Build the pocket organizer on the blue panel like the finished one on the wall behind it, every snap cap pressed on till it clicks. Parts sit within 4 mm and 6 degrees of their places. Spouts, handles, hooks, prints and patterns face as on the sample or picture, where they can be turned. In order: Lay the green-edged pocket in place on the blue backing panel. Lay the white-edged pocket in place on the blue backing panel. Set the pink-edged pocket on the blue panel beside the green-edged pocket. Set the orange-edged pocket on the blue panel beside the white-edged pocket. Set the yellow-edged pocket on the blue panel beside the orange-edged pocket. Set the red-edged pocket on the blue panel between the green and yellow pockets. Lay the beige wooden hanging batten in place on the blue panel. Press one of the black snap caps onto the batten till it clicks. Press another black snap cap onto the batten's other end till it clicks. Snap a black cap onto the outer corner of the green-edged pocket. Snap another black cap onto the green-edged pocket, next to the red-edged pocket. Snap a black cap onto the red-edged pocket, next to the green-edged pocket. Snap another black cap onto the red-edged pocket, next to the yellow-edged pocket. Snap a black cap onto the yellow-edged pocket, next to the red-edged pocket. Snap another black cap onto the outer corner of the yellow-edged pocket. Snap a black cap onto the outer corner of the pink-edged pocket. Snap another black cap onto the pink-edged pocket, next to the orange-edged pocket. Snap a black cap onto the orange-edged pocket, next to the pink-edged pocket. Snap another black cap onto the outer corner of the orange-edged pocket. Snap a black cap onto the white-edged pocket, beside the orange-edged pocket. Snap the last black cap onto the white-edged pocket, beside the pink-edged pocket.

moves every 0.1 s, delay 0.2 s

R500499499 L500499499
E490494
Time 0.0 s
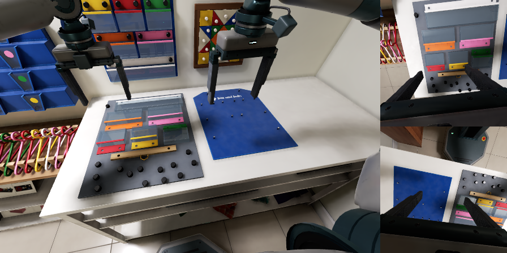C546 R533569343500600500403500478128e616516330 L432579355500600500597500523128e372525296 E487546

E465479
E437462
E421452
E427455
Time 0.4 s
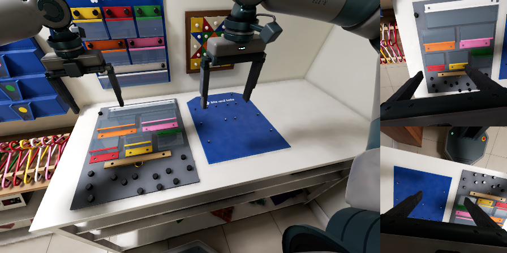C542 R519570346500600500406500466128e603517342 L417581345500600500594500534128e365526280 E480542

E452470
hold
hold
hold
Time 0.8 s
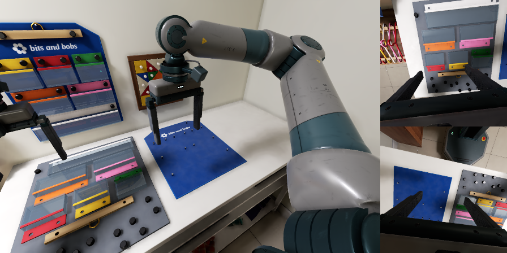C533 R490573345500600500417500444128e572521362 L391584320500600500583500556128e356530243 E466533

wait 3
B500500501
B501501508
B501504520
B502506534
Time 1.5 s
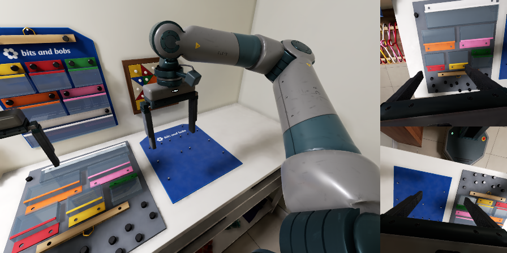C533 R489574345500600500418500443128e569521363 L390584319500600500582500557128e356530241 E465533

B503508546
B504510556
B504511563
B504512569
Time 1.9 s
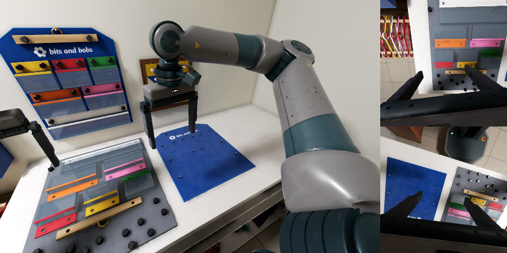C533 R489574345500600500418500443128e566521364 L390584319500600500582500557128e354530238 E465533

B505512573
B505513574
B504512571
B504512566
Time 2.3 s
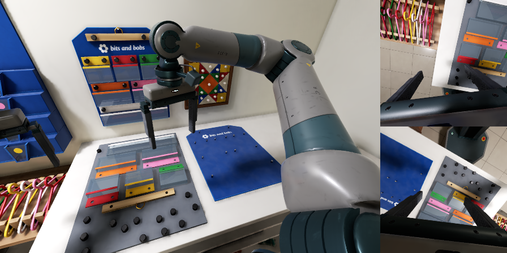C533 R489574345500600500418500443128e566521364 L390584319500600500582500557128e354530237 E465533

B504510560
B503509550
B502506539
B502504526
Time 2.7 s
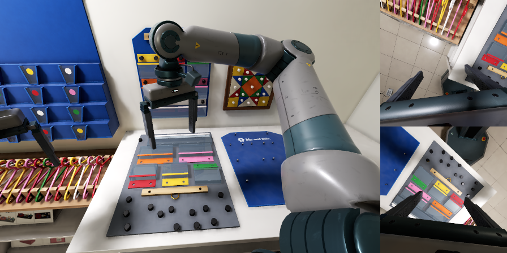C533 R489573345500600500418500443128e568521363 L390584319500600500582500557128e356530239 E465533

B501502513
L502499500
hold
hold
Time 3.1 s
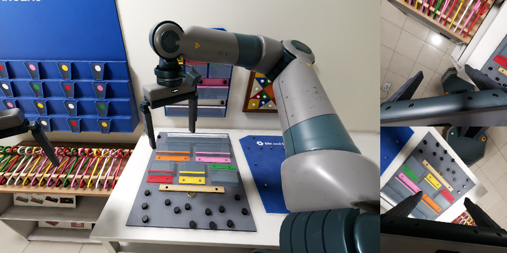C533 R489574345500600500418500443128e571521363 L390584319500600500582500557128e356530242 E465533

hold
hold
R505504500500503500463
R511510501500507500500
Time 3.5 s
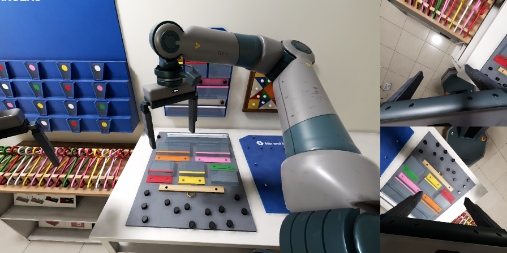C533 R489574345500600500418500443128e571521363 L390584319500600500582500557128e356530242 E465533

R520518503500520500500
R527525504500534500500
R532530505500545500500e535514494
R534532505500549500500
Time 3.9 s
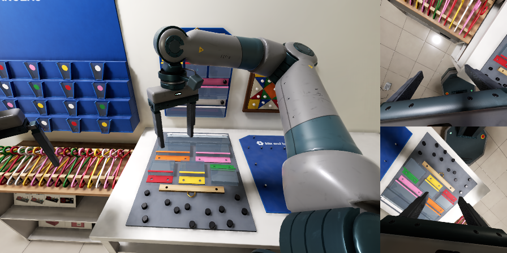C533 R493578346500600500411500455091e577524362 L390584319500600500582500557128e356530242 E465533

R534532506500551500500
R534532505500551500500
R534532506500552500500
R534532505500551500500e536520488
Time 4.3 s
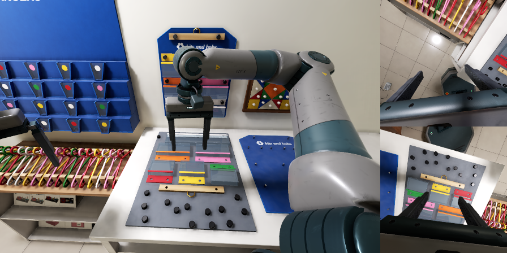C533 R504588348500600500400500509091e589530359 L390584319500600500582500557128e356530242 E465533

R534533505500551500500
R534532505500551500500
R534532505500552499500
R534532506500552499500
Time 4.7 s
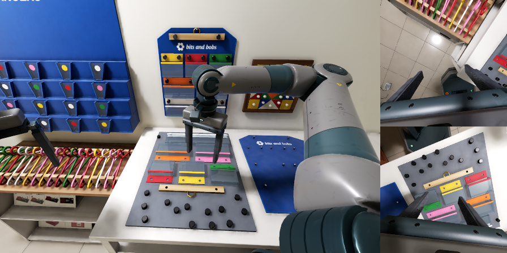C533 R515600350499600500423500564091e602537355 L390584319500600500582500557128e356530242 E465533

R533532506500551499500
R534532506500550500500e530521480
R533531505501542500500
R531529504501532500500
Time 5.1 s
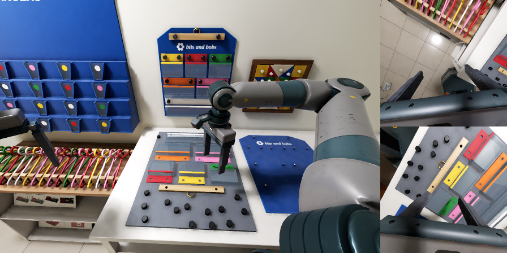C533 R526611352500600499472501596091e613546349 L390584319500600500582500557128e356530242 E465533

R524523503501519500500
R517516502
R509508501
hold
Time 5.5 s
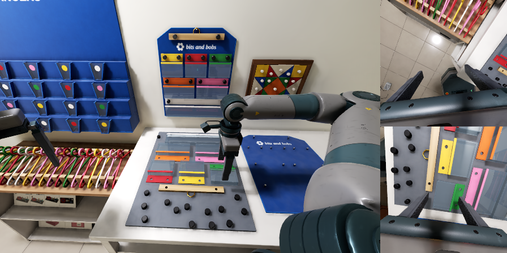C533 R536620354499600500507500600091e621551342 L390584319500600500582500557128e355530242 E465533

hold
hold
hold
hold
R500498498
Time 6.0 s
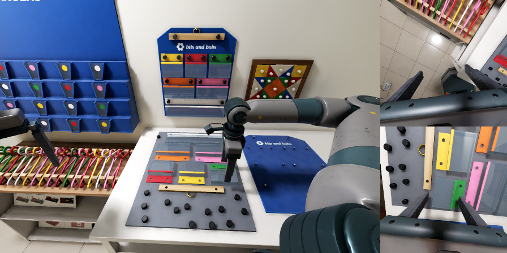C533 R538622354500600500508500600091e622552342 L390584319500600500582500557128e356530242 E465533

hold
R499498498
R499498498
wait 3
R504504499
R507510500499500499500
R507518500
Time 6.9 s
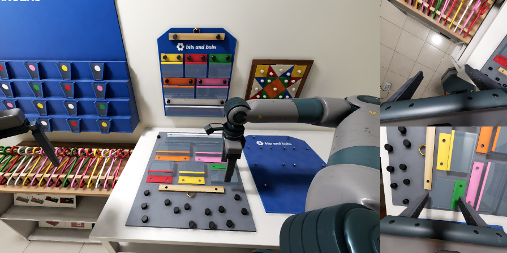C533 R538622354500600500508500600091e622552341 L390584319500600500582500557128e356530242 E465533

R505523500
R503522499
R501517498
hold
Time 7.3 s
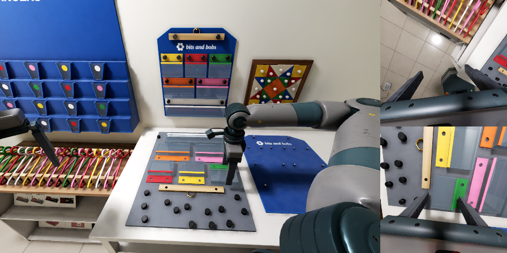C533 R540629355501600499508501600091e623554341 L390584319500600500582500557128e356530242 E465533

R500503499
R500500499
R500500499501500500478
hold
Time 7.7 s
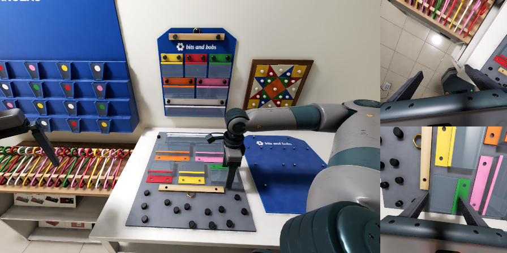C533 R540631354500600499508501600091e623554341 L390584319500600500582500557128e356530242 E465533

hold
hold
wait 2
R500492499
R501484499
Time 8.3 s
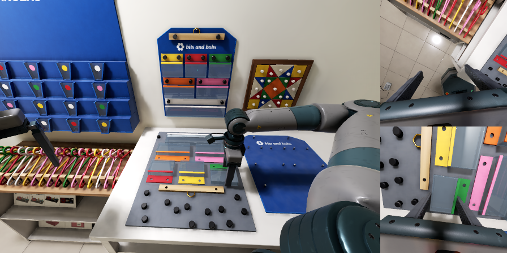C533 R540631354500600500508500600072e623555341 L390584319500600500582500557128e356530242 E465533

R508473501
R519467505
R538470510
R554477515
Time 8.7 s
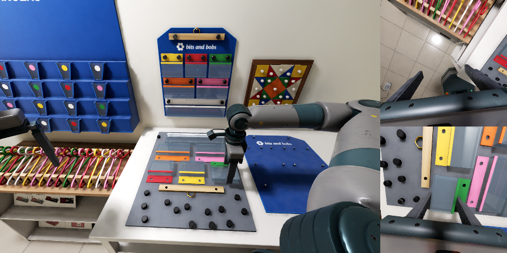C533 R542625355500600500508500600072e625554338 L390584319500600500582500557128e356530242 E465533

R567486518500499500500
R573493520e534525450
R575497520500499499500e528528453
R575498520
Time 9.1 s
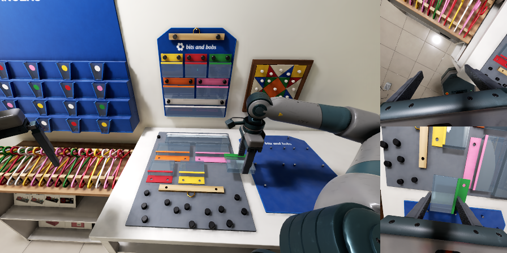C533 R562619361499600500507500600072e637561323 L390584319500600500582500557128e355530242 E465533

R575499521
R575500520
R576500521500499498500e514502470
R576499520e513492473
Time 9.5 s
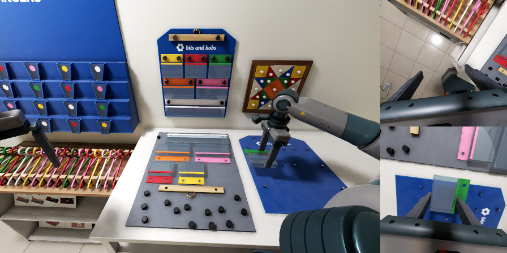C533 R587619368499600499507501600072e644570308 L390585319500600500582500557128e355531242 E465533

R576498521501499498500e509489481
R576498522e506494486
R576498522501499499500e503499492
R576499522
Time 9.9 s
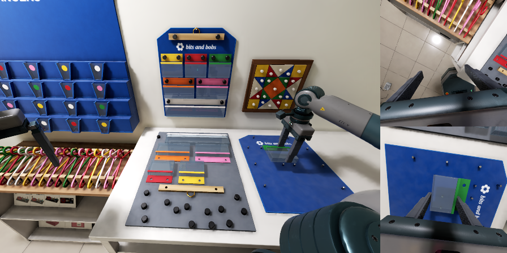C533 R612619375500600499506501600072e648567300 L390584319500600500582500557128e355530242 E465533

R574501521
R570504519501499498500
R559509517e497498509
R546514513
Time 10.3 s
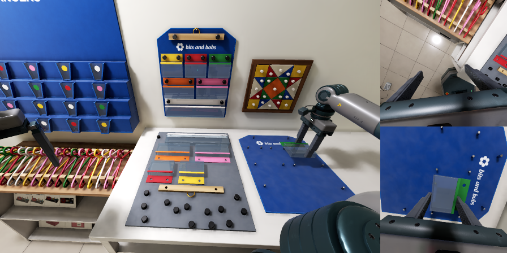C533 R636619382499600499505501600072e648566299 L389584319500600500582500557128e355530242 E465533

R529515508
R515514504
R506509502
hold
